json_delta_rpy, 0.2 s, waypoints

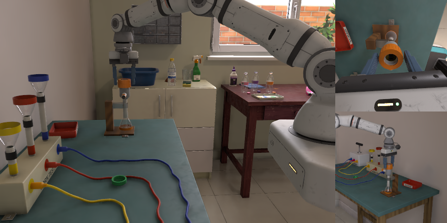R 658 -407 212, 0 0 -100, -97 -25 0, 59. Camera 420 706 398, 5 -96 -26, -100 -6 1

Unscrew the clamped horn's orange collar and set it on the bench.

{"arm": {"position": {"x": 0.2, "y": 0.0, "z": -0.3}, "rotation": {"roll": 0.0, "pitch": 0.0, "yaw": -30.5}}}
